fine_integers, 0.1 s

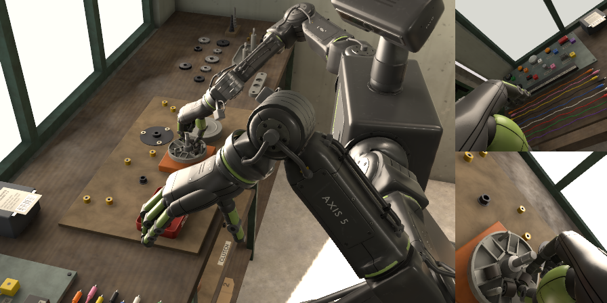R 478 -308 78, 5 -11 -99, 100 5 4, 8, tips 15 30 125, 15 64 126, 6 43 74, -10 40 66, -21 40 60. L 326 440 457, 0 0 -100, -100 0 0, 96, tips 15 12 123, 21 -106 124, 4 -106 125, -13 -107 122, -28 -104 102. Base. Camera 227 951 976, 9 -80 -59, -99 -12 1
47809,-30785,7841,20920,21960,-685,795,1514,3038,12473,1506,6352,12580,628,4314,7400,-984,4046,6603,-2149,3954,5956,32641,44034,45703,22200,-22212,4,9600,1504,1197,12309,2112,-10565,12424,396,-10618,12530,-1256,-10691,12154,-2815,-10438,10221,0,0,0

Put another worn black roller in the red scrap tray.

47803,-30806,7864,20923,21951,-687,240,1514,3638,12473,1606,5652,12580,622,4307,7402,-986,4054,6649,-2169,3938,5872,32650,44039,45698,22193,-22203,6,9600,1503,1197,12309,2112,-10565,12424,396,-10618,12530,-1257,-10691,12154,-2815,-10438,10221,-6,-17,-2
